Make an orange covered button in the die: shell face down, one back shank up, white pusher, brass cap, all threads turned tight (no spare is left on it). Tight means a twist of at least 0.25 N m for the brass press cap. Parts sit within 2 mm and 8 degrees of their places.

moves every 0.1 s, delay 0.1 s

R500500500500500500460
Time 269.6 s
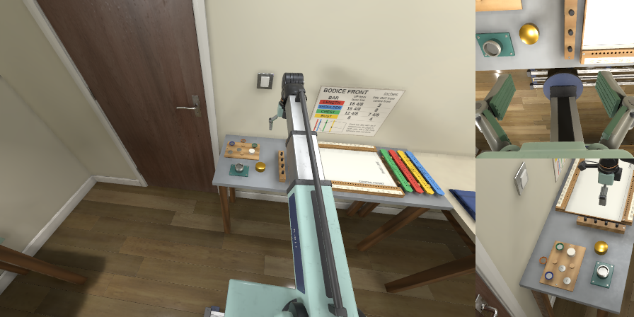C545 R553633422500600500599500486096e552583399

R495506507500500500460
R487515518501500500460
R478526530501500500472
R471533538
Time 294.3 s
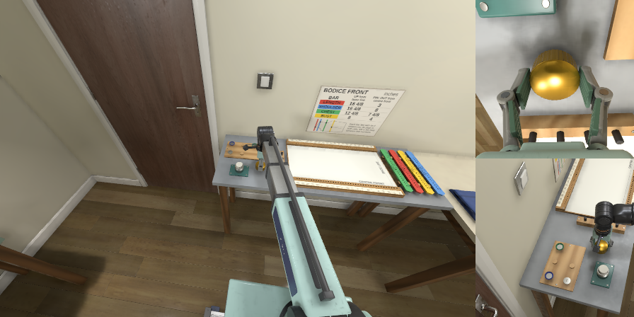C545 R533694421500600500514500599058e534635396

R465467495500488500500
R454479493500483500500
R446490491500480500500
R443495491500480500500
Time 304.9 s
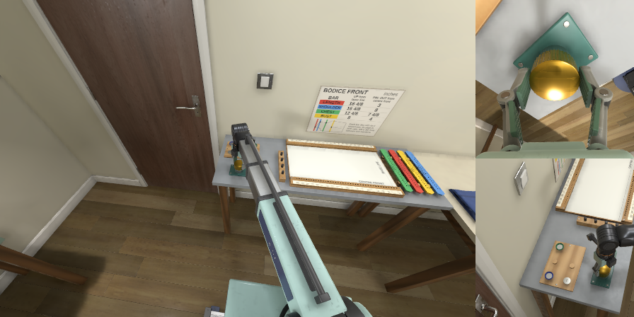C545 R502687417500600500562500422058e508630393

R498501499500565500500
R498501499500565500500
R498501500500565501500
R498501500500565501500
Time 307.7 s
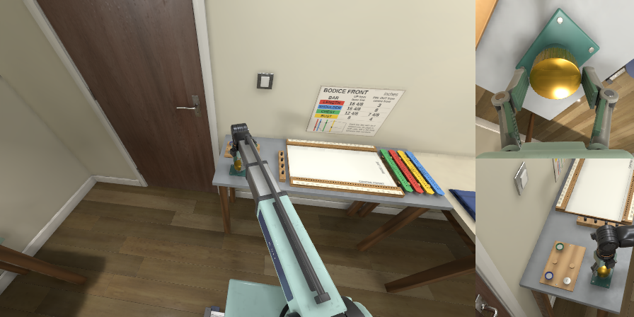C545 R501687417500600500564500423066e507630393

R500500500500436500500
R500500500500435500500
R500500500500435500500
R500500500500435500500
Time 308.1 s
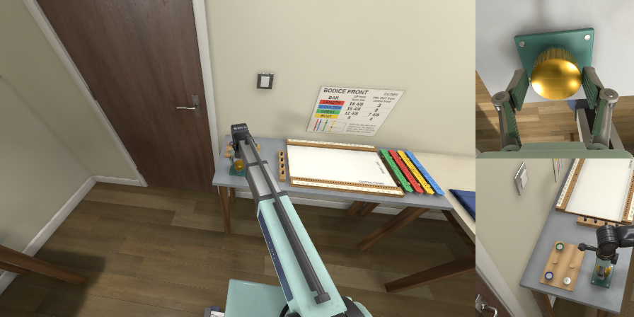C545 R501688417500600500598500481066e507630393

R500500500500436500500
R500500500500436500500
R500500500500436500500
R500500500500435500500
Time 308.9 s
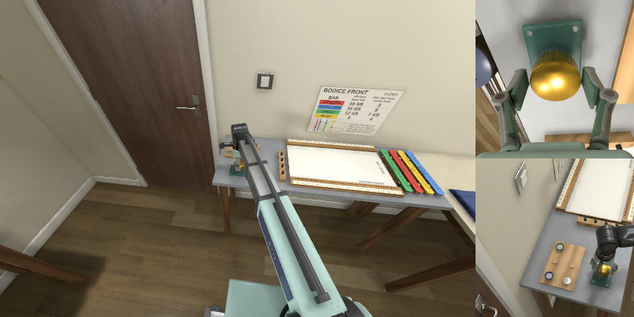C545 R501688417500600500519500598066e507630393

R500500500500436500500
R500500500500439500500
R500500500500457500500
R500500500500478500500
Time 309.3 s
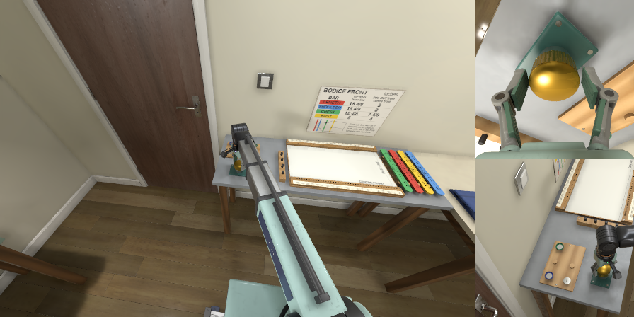C545 R501688417500600500444500583066e507630393

hold
R500500500500499500479
hold
hold
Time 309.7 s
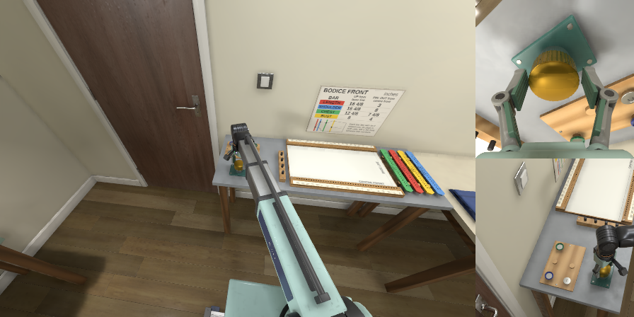C545 R501688417500600500423500564066e507630393

hold
R500500501501503501500
R500500501501522501500
R499500501501543500500
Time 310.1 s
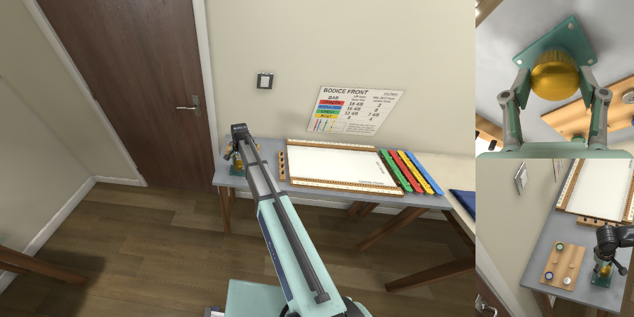C545 R501687417500600499424501565058e507630393

R499500501501558500500
R500500501501563500500
R500500500501564500500
R500500500501564500500
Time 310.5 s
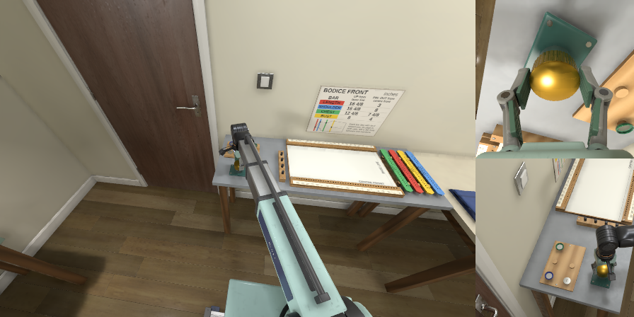C545 R501687417500600499473501596058e507630393

R500500500501564500500
R500500500501565500500
R500500499501565500500
R500500499501565500500
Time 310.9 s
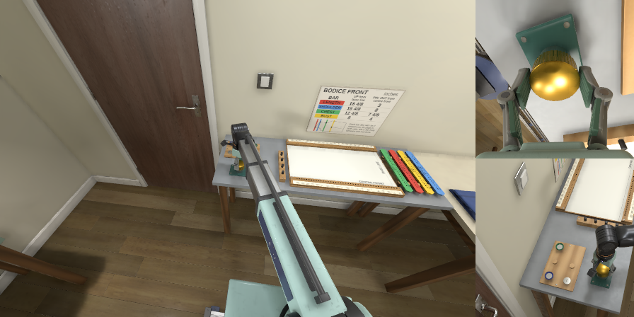C545 R501688417500600499549501587058e507630393

R500500499500564499500
R499500499500564499500
R499500498500565499500
R499500498500565499500
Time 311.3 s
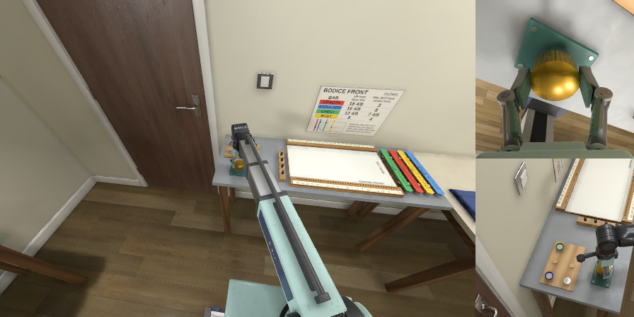C545 R502688417499600500596501528058e508630393

R499500498500565499500
R499500498499564499500
R498500498499564500500
R498500498499564500500
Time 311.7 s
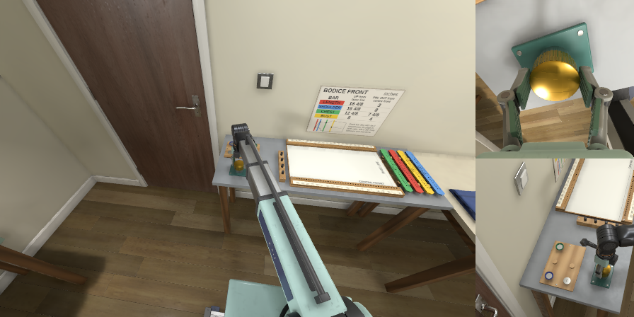C545 R502688417500600501587501451058e508631392

R498500499499565500500
R497500499499565500500
R497500499499565500500
R497500499499564501500
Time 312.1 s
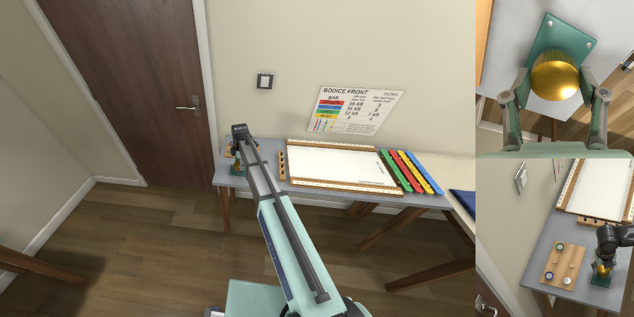C545 R502688417500600501527501404058e508631392

R497500500499564501500
R497500500500564501500
R497500500500565501500
R497500500500561501500
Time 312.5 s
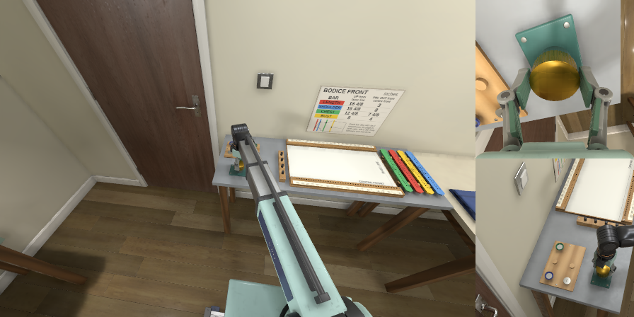C545 R502688417501600500451501413058e507631392

R497500501500543501500
R498500501500522501500
hold
R498500501
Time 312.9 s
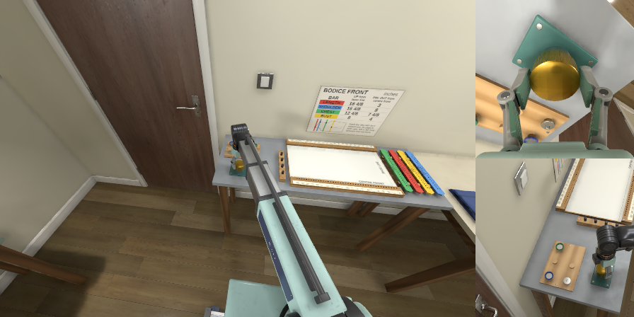C545 R502688417501600500412501452058e507631393

hold
R498500501500499501510
R498500501500499501508
hold
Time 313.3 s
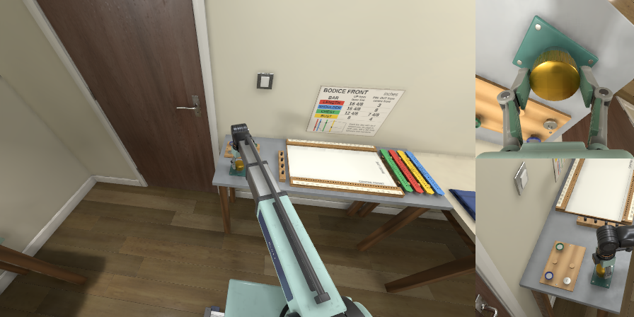C545 R502688417501600500411501454059e507631393

hold
R500500500500496500500
R500500500500478500500
R500500500500458500500
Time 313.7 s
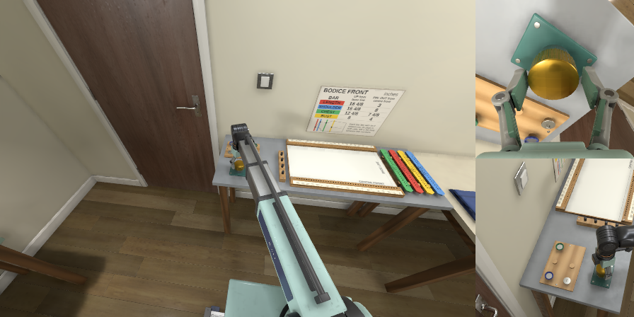C545 R501688417500600500413500451066e507631393

R500500500500443500500
R500500500500437500500
R500500500500436500500
R500500500500435500500
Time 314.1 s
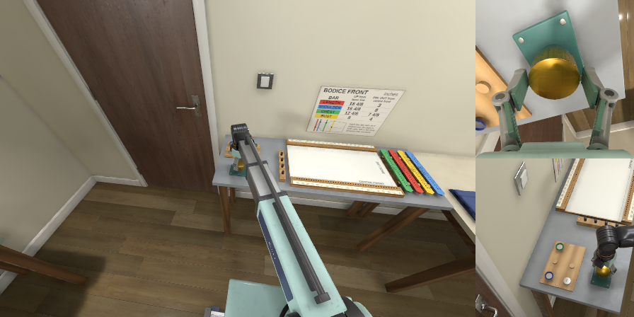C545 R501688417500600500462500407066e507631393

R500500500500435500500
R500500500500435500500
R500500500500436500500
R500500500500436500500
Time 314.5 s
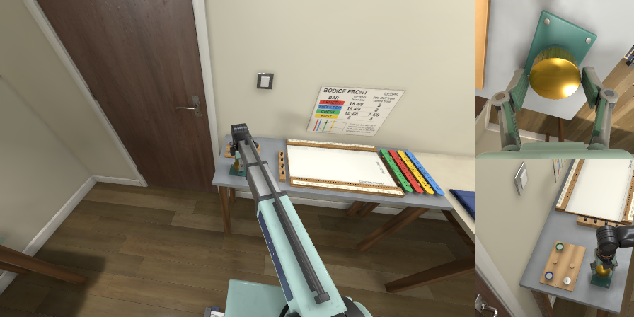C545 R501688417500600500539500408066e507631393

R500500500500436500500
R500500500500435500500
R500500500500435500500
R500500500500435500500
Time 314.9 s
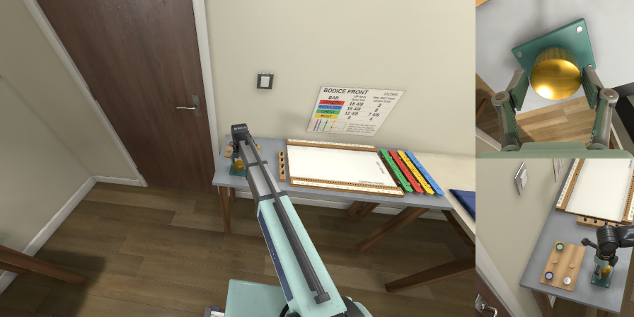C545 R501688417500600500593500462066e507631393

R500500500500436500500
R500500500500436500500
R500500500500436500500
R500500500500435500500
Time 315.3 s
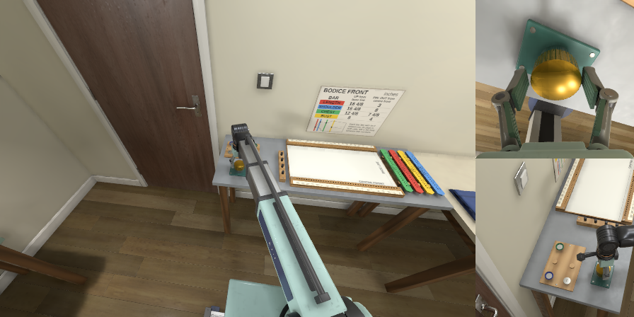C545 R501688417500600500596500529066e508631393

R500500500500435499500
R500500500500435499500
R500500500500436500500
R500500500500436500500
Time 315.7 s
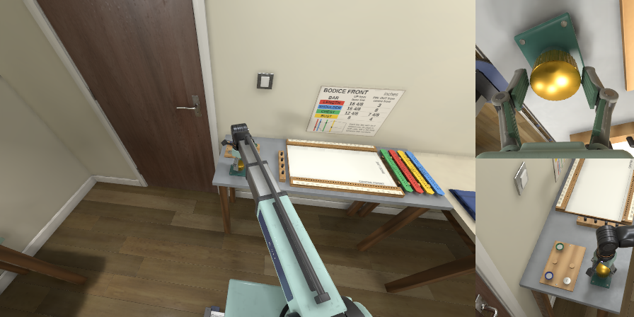C545 R501688417500600500537500593066e507631393

R500500500500436500500
R500500500500435500500
R500500500500435500500
R500500500500439500500
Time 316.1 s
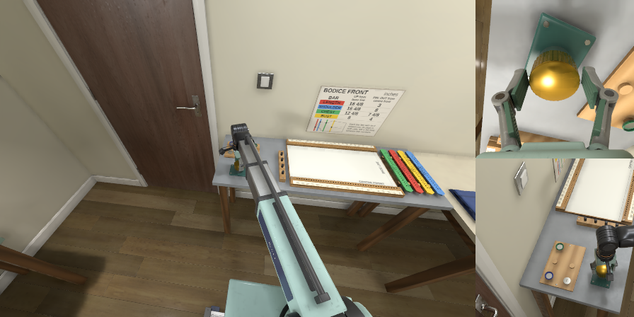C545 R501688417500600500461500592066e507631393

R500500500500457500500
hold
hold
R500500500500499500479
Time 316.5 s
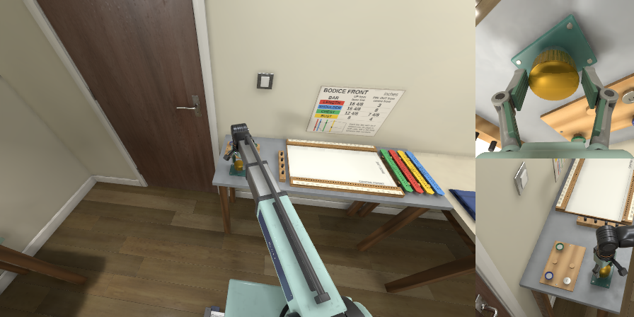C545 R501688417500600500423500564066e507631393

hold
hold
hold
R499500500500504501500
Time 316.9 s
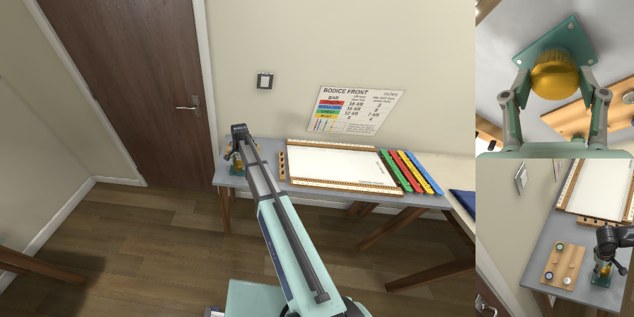C545 R502688417500600500423501564058e507631393

R499500500500523501500
R499500500501544500500
R499500500501560500500
R499500500501565500500
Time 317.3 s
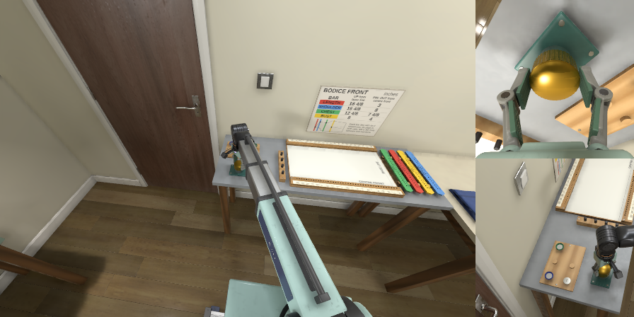C545 R501688417500600500447501585058e507631393

R499500500501567500500
R499500500501567500500
R499500500501568500500
R499500500501568500500
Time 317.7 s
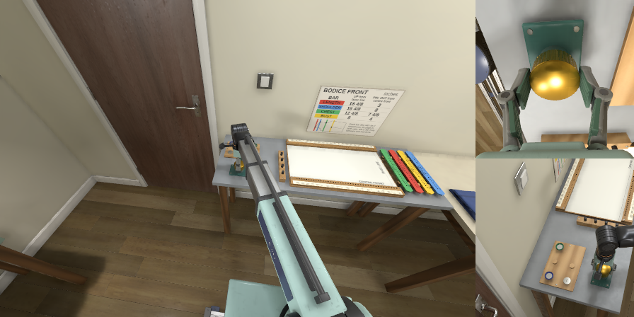C545 R501688417500600499525501597058e507631393

R499500499501568500500
R499500499501567500500
R499500499501567500500
R499500499500567500500
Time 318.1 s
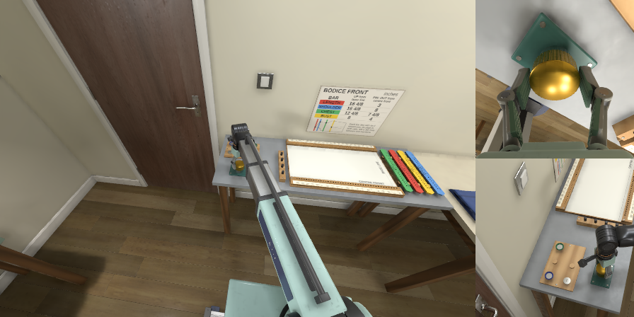C545 R501688417500600499583501556058e507631393

R499500499500568499500
R499500499500568499500
R499500499500568499500
R498500499500567500500
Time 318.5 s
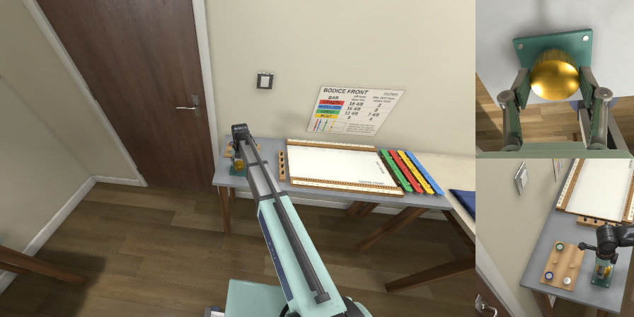C545 R502688417499600500598501478058e508631393

R498500499499567500500
R498500499499567500500
R498500499499568500500
R498500499499566500500
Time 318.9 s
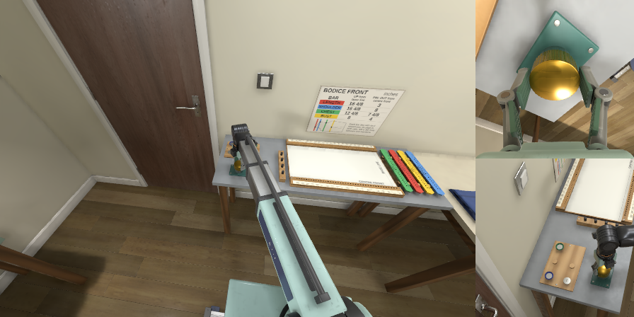C545 R502688417500600501542500409058e508631393

R498500499499560500500
R498500500499552500500
R498500500499542500500
R498500500500533501500
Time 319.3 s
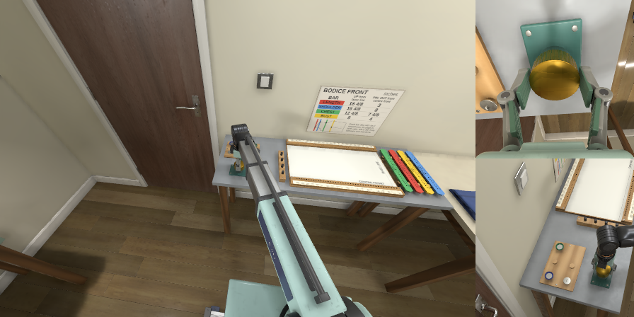C545 R502688417501600500474500404058e507631392

R498500500500521501500
hold
hold
hold
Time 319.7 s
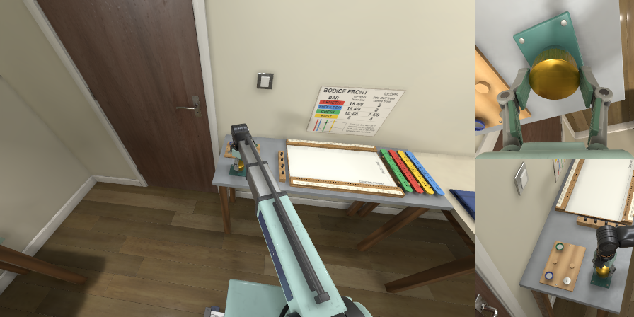C545 R502688417500600500454500411058e507631393

hold
R499500500500503500514
hold
hold
hold
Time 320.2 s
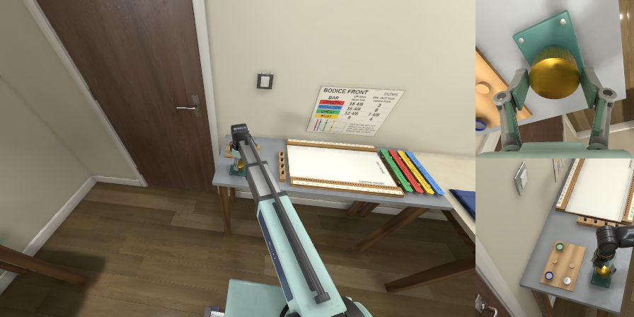C545 R501688417500600500453500412072e507631393

R500500499
hold
R500493500500500500518
R500481500
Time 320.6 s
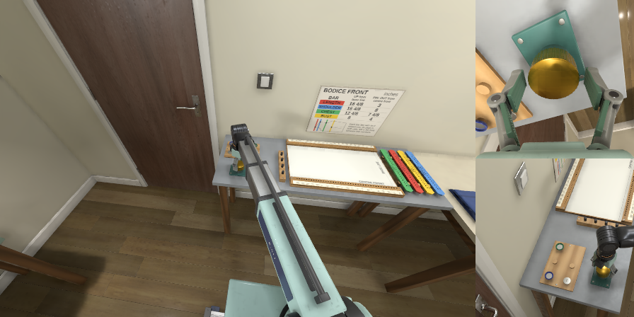C545 R501688417500600500452500412072e507631393

R500466500
R500455500
R500454500
R500460500
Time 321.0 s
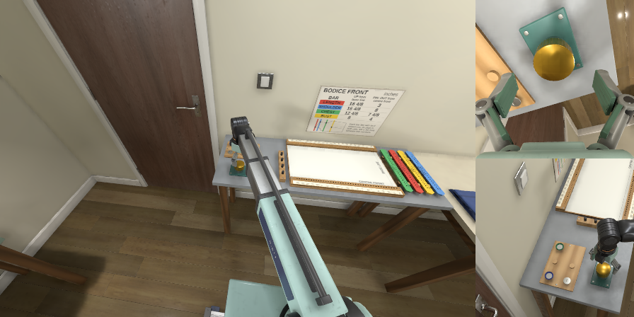C545 R501678417500600500452500412090e507623393

R500473500
R500485500
hold
hold
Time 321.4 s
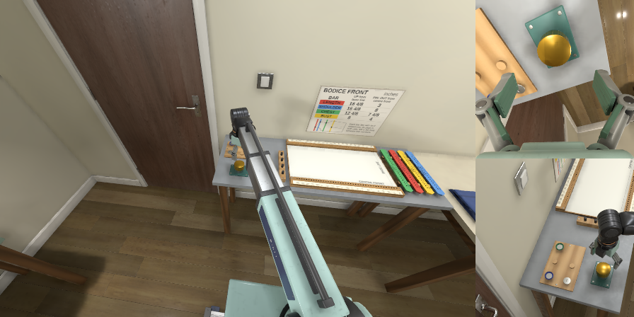C545 R501667417500600500452500412090e507613393

hold
hold
hold
hold
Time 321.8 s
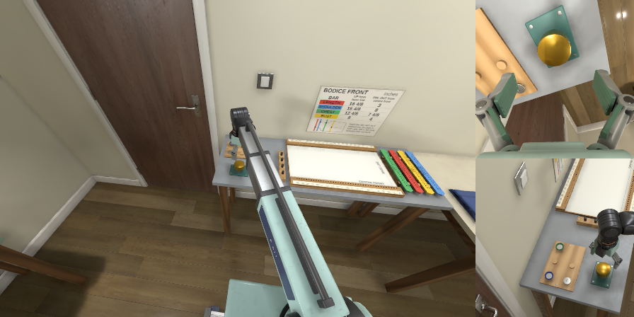C545 R501667417500600500452500412090e507613393

hold
hold
hold
hold
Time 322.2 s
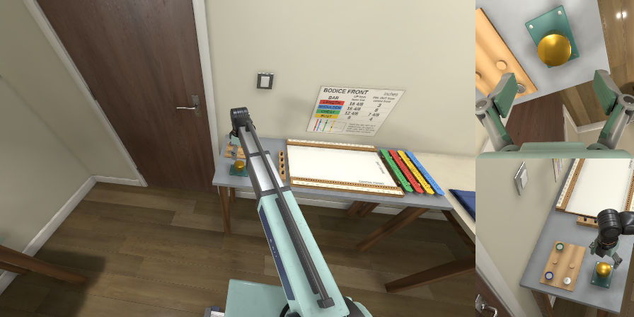C545 R501667417500600500452500412090e507613393

done
